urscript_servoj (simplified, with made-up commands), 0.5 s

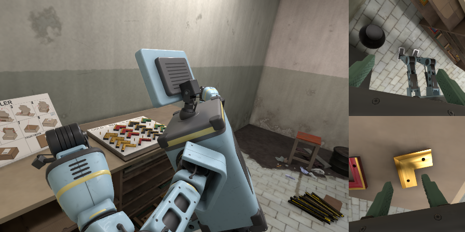R joints 105 111 -75 45 -86 94 -64, 92 -863 935, 0 0 -100, -2 -100 0, 52. L joints 132 84 -72 118 -62 105 -138, 371 382 1043, 1 -26 -97, 0 -97 26, 110. Torso joints 356. Base. Camera 64 816 1486, 14 -93 -34, -98 -19 11
right: servoj([1.8291, 1.9349, -1.3076, 0.7913, -1.5022, 1.6405, -1.1111])
right: rq_move(134)
left: servoj([2.2978, 1.4668, -1.2557, 2.0575, -1.0895, 1.8311, -2.4153])
left: rq_move(0)
set_torso([0.356])
set_base([0.000, 0.000, 0.0000])

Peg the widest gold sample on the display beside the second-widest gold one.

right: servoj([1.9014, 1.9611, -1.4978, 0.8352, -1.4346, 1.5345, -1.1077])
